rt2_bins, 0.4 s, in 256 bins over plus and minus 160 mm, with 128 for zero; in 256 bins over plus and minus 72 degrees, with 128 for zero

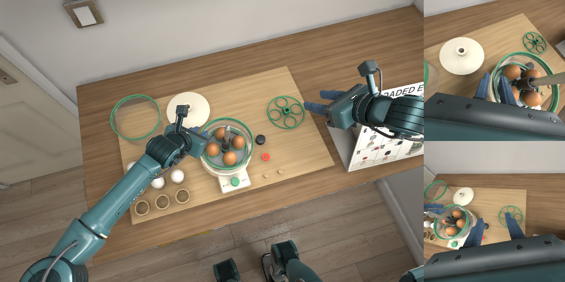R 528 -201 1137, 67 24 -70, 34 -94 0, 46. L 584 99 1006, 43 -49 -76, -71 -70 5, 22. Base. Camera 293 134 1682, 35 -8 -93, -28 -96 -2

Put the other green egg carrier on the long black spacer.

0 159 118 64 126 133 114 148 106 173 178 127 125 142 204 128 128 128
